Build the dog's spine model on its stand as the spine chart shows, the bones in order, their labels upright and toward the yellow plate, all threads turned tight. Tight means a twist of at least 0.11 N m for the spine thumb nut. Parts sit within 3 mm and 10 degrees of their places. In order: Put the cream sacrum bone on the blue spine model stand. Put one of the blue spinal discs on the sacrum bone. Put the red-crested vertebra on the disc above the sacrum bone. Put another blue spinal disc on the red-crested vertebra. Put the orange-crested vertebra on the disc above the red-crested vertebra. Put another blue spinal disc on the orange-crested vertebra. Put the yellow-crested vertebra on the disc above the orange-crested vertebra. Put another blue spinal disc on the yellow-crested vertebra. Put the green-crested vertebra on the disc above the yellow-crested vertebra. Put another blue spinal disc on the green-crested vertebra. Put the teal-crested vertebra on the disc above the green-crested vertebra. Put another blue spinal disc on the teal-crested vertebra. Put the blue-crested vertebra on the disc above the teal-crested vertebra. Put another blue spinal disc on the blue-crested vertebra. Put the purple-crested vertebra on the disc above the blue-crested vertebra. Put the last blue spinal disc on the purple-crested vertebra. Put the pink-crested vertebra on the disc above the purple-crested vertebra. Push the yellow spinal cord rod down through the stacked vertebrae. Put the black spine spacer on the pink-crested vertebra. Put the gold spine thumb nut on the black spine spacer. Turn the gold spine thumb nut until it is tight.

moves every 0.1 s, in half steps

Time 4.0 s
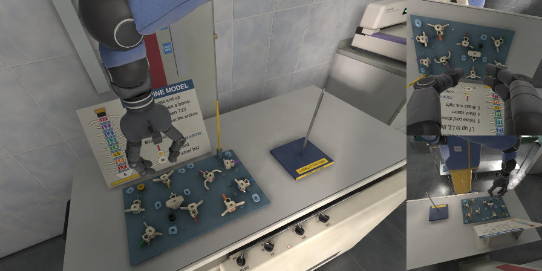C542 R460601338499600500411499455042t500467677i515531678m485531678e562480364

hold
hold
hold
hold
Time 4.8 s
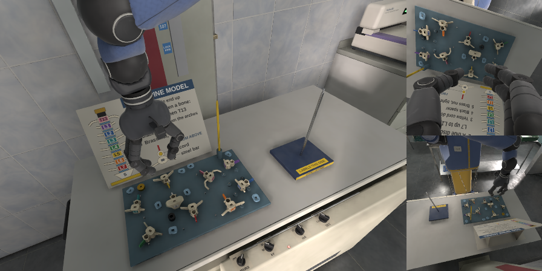C542 R460599338500600499419499441042t500467677i515531678m485531678e563478363

R505476487498438499500e505470482
R504480484497430501500e505468480
R505486482497426501500e504472481
R507492483497424501500e503478483
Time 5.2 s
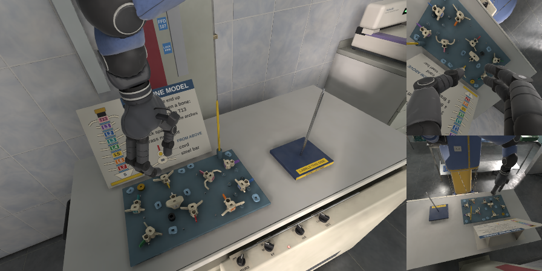C542 R462595335500600498460498408042t500467677i515531678m485531678e564471358

R506496485497424501500e500480484
R504498484497424501500e499482486
R504498484496424502500e498480483
R504502484496424502500e497482485
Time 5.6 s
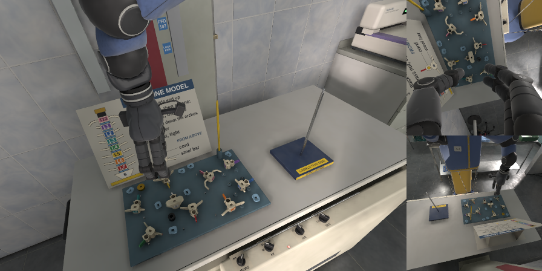C542 R463595332501600496515496401042t500467677i515531678m485531678e564466354

R503504486496426502500e496486484
R502506488496424502500e495486485
R502508488496424502500e493486484
R501508489495426504500e493486484
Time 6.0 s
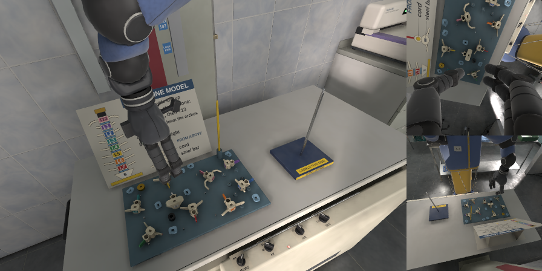C542 R464597330502600494566494425042t500467677i515531678m485531678e563462350

R500510491495424504500
R500510491495424504500
R499514493497424505500
R497514494496426507500e489490482
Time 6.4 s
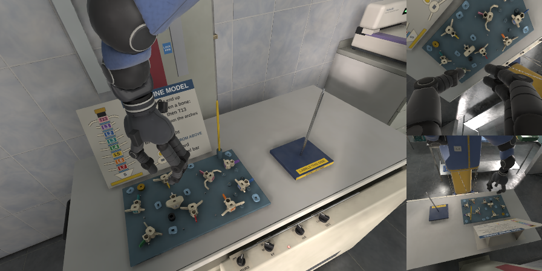C542 R464600329502600492596496472042t500467677i515531678m485531678e561459346

R497514494494424506500e486490480
R498516496494424506500e482494483
R497520498496426507500e481496485
R496522500496426507500e479498484
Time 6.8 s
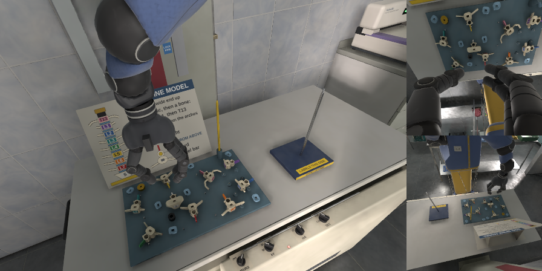C542 R463605329503599490596500527042t500467677i515531678m485531678e558457342

R494522499494424506500e477500484
R493526501493426508500e474502485
R493530505495426509500e479516504
R492534507495424509500e481530517
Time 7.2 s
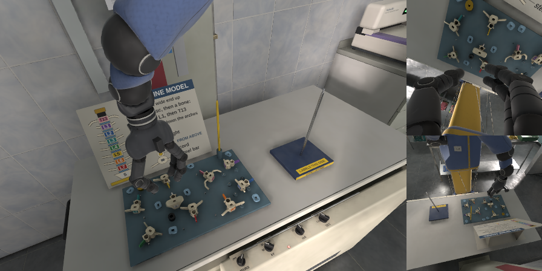C542 R462611330504599488567506574042t500467677i515531678m485531678e553457339

R491538508495424509500e481540526
R489542512495424509500e480550535
R486548513495426509500e479556541
R485556514494428510500e474560538
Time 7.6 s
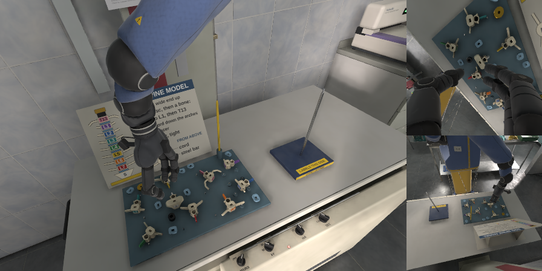C542 R459621333505599486517513598042t500467677i515531678m485531678e549466345

R486562517495430509500e470556529
R488554514495440509500
R492542507496456507500
R496526502500470504500
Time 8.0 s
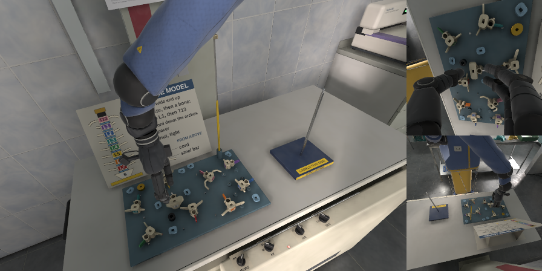C542 R457632336505599484477516596042t500467677i515531678m485531678e543475349

R498514499501480503500
R500504500501490503500
hold
hold
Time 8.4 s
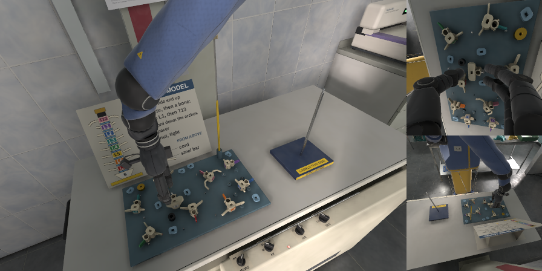C542 R457633336505599485471516594042t500467677i515531678m485531678e542475348

hold
R506500494506504501500
R511502493512506502500
R514502492514508503500
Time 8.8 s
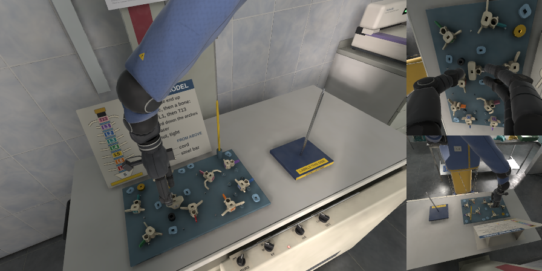C542 R459634336503599490473510596042t500467677i515531678m485531678e542474347

R511500493511508504500
R507508495508504502500
R504518498504502500500
R501526498
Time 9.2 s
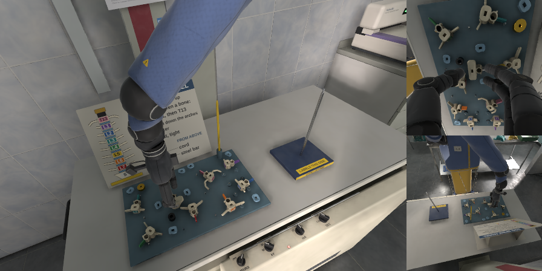C542 R460637335501600495476505597042t500467677i515531678m485531678e541473346

R499528497e494536522
R499528497e500542532
R501524498e499538530
R500516496e497524517
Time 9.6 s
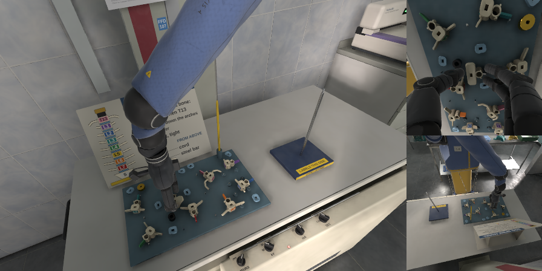C542 R460643335501600495476505597042t500467677i515531678m485531678e541480351

R500510496e498516508
hold
hold
hold
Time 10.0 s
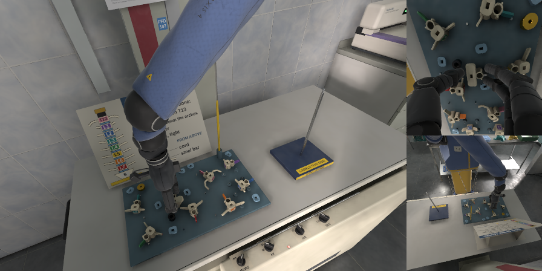C542 R460644335501600495476505597042t500467677i515531678m485531678e541482352

R499498497500496500500t500508500i500492500m500492500
R499498497500494500500t500501500i500499500m500499500
Rt500504499i500496499m500496499
Rt500505500i500495500m500495500
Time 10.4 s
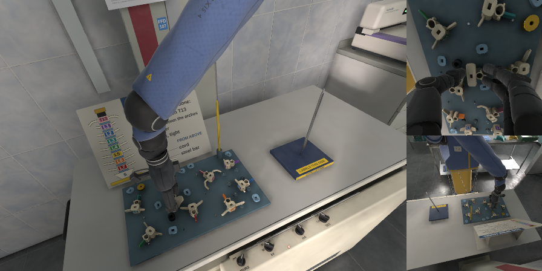C542 R460644335501600495474505596034t500471676i515527678m485527678e541481351

Rt500505500i500495500m500495500
Rt500499500i500496500m500500501
Ri500495500m500501500
Rt500504499i500499500m500497499
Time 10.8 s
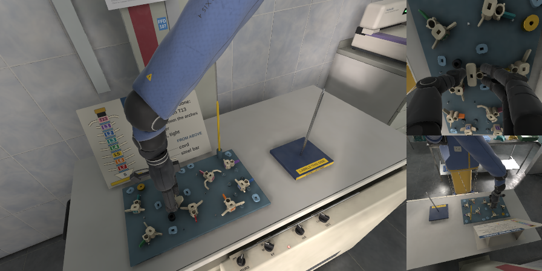C542 R460644335501600495474505596030t500471676i515521678m485526679e541481351

R499496497t500508498i500498499m500494498
R499490497t500510498i500497499m500492498
R499480497i500497499
R499474497i500497499m500491498
